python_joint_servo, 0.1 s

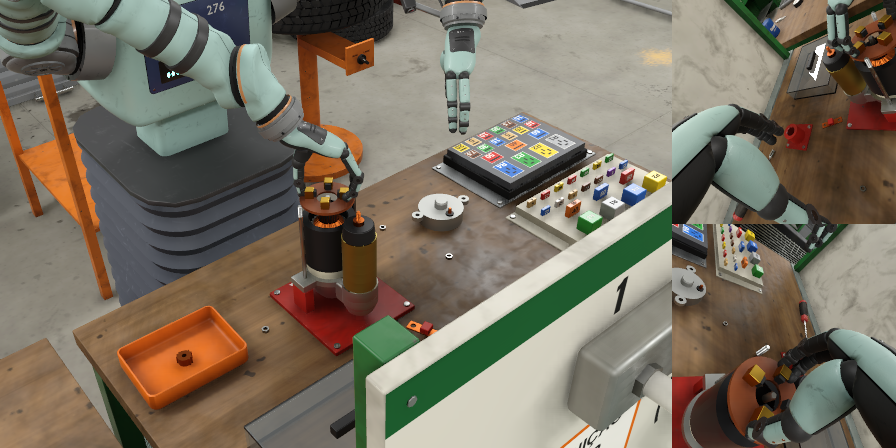R joints 131 45 -121 122 69 -29 87, 418 -2 193, 0 0 -100, 70 71 0, 53, tips 13 5 105, 18 73 105, 3 68 105. L joints 130 87 -123 124 112 -40 26, 444 213 252, 0 0 -100, -77 64 0, 81, tips 13 10 103, 17 -90 104, 3 -89 105. Torso joints 279. Base. Camera 1133 -520 795, -64 48 -60, 62 79 -3
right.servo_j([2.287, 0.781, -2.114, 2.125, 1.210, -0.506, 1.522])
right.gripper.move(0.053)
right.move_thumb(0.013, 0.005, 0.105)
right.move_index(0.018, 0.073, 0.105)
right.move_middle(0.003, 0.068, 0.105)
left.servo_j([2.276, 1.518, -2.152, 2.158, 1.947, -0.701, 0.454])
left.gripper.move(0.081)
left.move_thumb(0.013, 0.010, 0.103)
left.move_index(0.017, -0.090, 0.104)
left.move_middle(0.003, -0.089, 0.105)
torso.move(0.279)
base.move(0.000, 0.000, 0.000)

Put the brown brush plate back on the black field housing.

right.servo_j([2.292, 0.775, -2.120, 2.119, 1.223, -0.503, 1.515])
right.gripper.move(0.038)
right.move_thumb(0.015, 0.020, 0.104)
right.move_index(0.017, 0.060, 0.104)
right.move_middle(0.004, 0.066, 0.104)
left.move_middle(0.003, -0.090, 0.105)
